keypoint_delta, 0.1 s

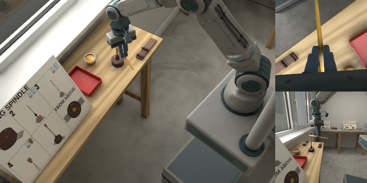R -70 1100 933, 5 99 -12, -88 -1 -47, 9. Base. Camera 1276, -1 83 56, 100 1 0

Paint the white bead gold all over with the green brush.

R503500502492500496507500504 B500500500
